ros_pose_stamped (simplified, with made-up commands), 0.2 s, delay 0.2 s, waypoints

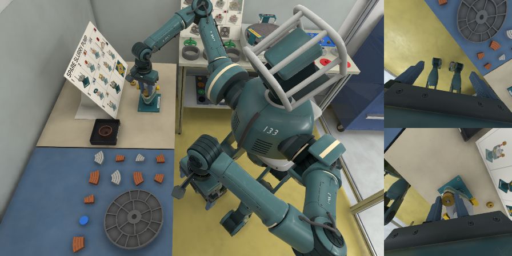R 273 -478 139, 0 0 -100, 53 -85 -1, 29. L 413 56 247, 0 0 -100, 0 -100 0, 110. Base. Camera 627 235 889, -42 -45 -79, -79 61 8
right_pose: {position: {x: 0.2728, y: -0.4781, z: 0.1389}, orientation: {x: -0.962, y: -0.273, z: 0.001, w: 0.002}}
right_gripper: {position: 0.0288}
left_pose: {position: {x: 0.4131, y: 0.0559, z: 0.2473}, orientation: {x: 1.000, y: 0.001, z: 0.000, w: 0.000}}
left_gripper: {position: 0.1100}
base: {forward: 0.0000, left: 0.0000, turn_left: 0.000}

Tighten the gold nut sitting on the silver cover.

right_pose: {position: {x: 0.2729, y: -0.4786, z: 0.1387}, orientation: {x: -0.962, y: -0.272, z: 0.002, w: 0.003}}
right_gripper: {position: 0.0407}
left_pose: {position: {x: 0.4131, y: 0.0556, z: 0.2473}, orientation: {x: 1.000, y: 0.001, z: 0.000, w: 0.000}}
base: {forward: -0.0001, left: 0.0000, turn_left: -0.001}
